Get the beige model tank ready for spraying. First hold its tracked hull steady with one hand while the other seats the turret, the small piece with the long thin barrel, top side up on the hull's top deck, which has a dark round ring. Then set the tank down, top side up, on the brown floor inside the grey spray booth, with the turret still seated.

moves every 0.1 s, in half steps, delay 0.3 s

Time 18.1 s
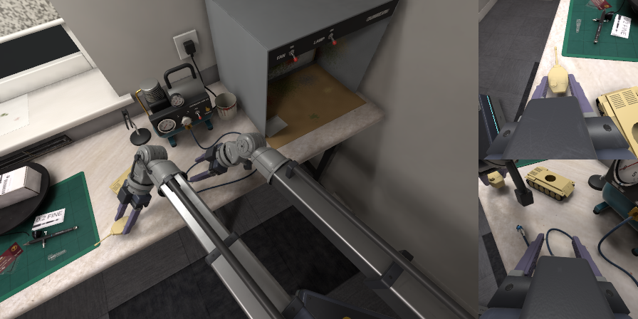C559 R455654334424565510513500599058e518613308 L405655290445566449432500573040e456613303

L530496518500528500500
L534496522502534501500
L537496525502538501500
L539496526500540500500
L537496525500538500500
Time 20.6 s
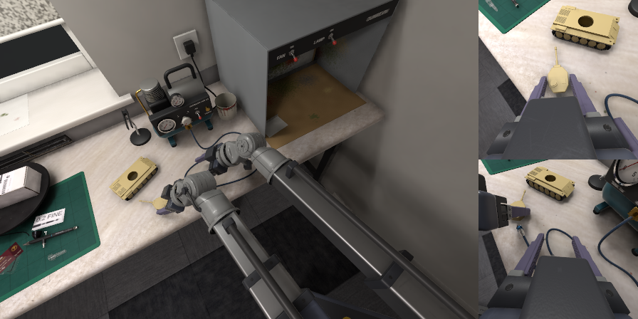C559 R455654334424565510513500599058e518613308 L430660308434574512517500598055e487613280

L503494499
L505484498501500509500
R501496498 L507470498504502517500
R498496495 L504460500504510523500
R494496489 L497456501506520524500
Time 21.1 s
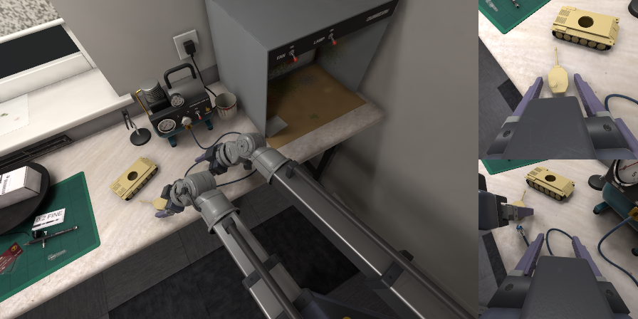C559 R455654334424565510513500599058e518613308 L430660308433573512517500598064e488613280

R491496486 L487468501504530517500
R489494483 L478482502503536508500
R488494482501502503500 L473492504501538503500
R486494480 L473494504501540503500
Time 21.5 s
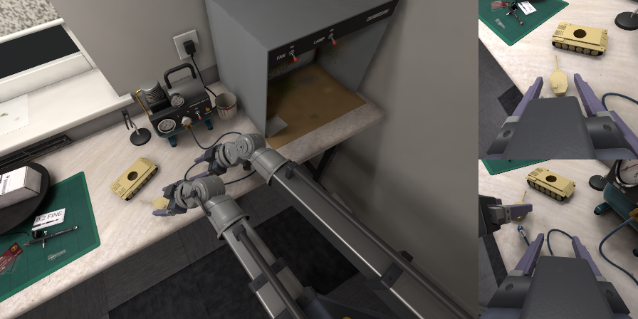C559 R454654332424565510513500599058e517613306 L430653308425562521526500596064e492613273

R486496480 L475494503501540503500
R488494482 L473492503501540503500
R488494482 L473494504501540503500
R488494482 L473494504502542501500
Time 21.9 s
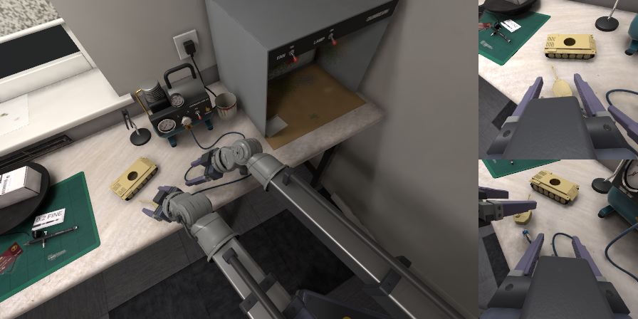C559 R451654329424564511514500599058e516613303 L425652309430561538548500588064e486613266

R488494482499502502500 L474494505502540501500
R488494482 L475494503501540503500
R488496480 L474494505501540503500
R488496482 L474494505502540501500
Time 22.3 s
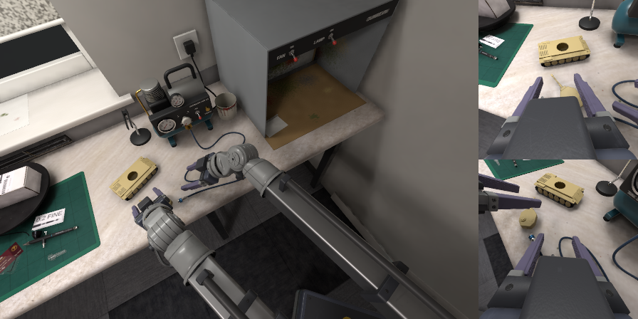C559 R448653326424564511514500599058e513613300 L419651309443560556571500571064e474613258

R488496482 L473494504502542501500
R488494482501500503500 L473494504502540501500
R486494482 L473494504501540503500
R488496482 L474494505502540501500
